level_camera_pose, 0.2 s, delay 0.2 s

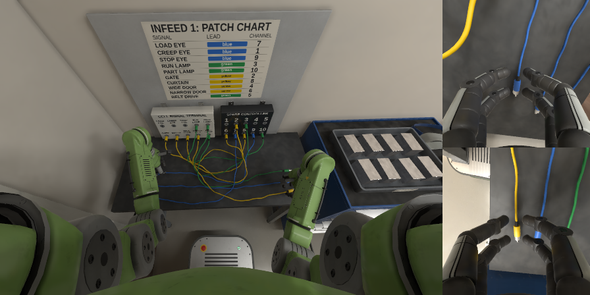R 314 752 255, -3 100 -1, -20 0 98, 19, tips 19 -18 146, 18 17 146, -18 18 147, -18 -17 147. L -300 752 357, 3 100 0, 22 -1 -98, 19, tips 19 17 147, 18 -17 147, -18 -18 147, -18 18 147. Base. Head 0 57. Camera 800, 0 84 54, 100 0 0
R579688314497600499480500598019t500500500i500500500m500500500r500500500 L425688339503600500522499402019t500500500i500500500m500500500r500500500 B500500500 E500500

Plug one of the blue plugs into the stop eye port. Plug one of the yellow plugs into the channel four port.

R579694314497600499481500598019m500501500 L425693338503600500515500401019
